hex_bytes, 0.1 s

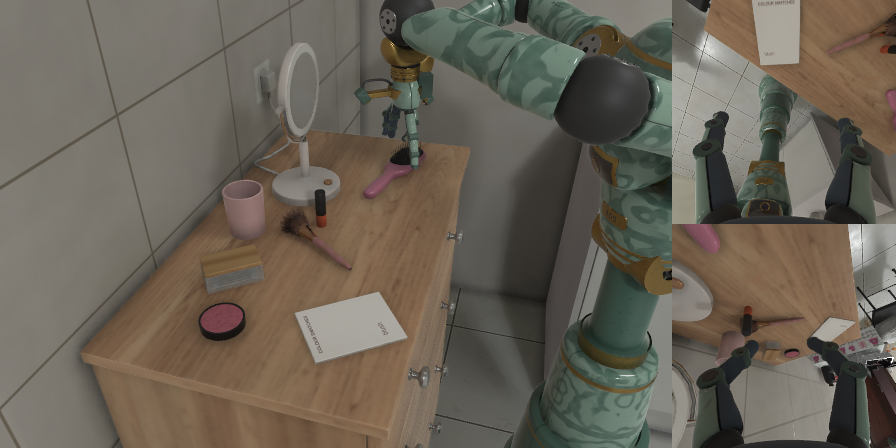R 100 455 996, -32 87 -38, 66 -8 -75, 39, tips 0 -26 97, 0 24 97. L 82 345 712, 0 100 0, -22 0 97, 83, tips 0 50 96, 0 -49 97. Camera 641, -2 55 83, 100 3 0

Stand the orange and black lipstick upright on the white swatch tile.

7DB7778A97B473272DDFD80079E8278008DF872800800800800800800000800800800800800800
